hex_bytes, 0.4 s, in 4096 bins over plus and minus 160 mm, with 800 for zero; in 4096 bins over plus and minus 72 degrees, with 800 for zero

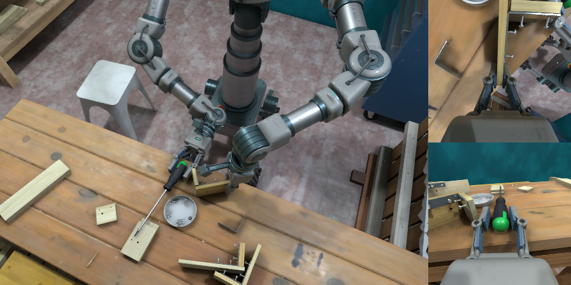R -86 808 385, -47 -3 -88, -88 1 47, 39. L 58 797 337, -16 99 -4, -21 0 98, 8. Base. Camera 1574, 2 86 51, 100 -2 0

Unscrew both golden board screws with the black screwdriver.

805803805800800800FFF800800800800800800FFF800800800
